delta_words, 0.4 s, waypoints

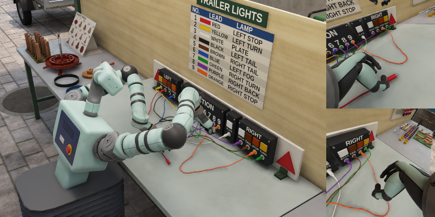R 201 926 1411, 11 89 44, 66 26 -70, 11, tips 14 23 90, 14 56 91, 5 36 62. L 18 1067 1435, 18 88 -45, -93 0 -37, 11, tips 14 -23 90, 15 -56 91, 6 -36 62. Base. Camera 1918, 0 50 87, 100 0 0

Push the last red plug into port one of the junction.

R right 0 open 1t500499500i500500500m500500500 L right 6 down 44 near 14 close 1t500500500i500500500m500500500 B500500500
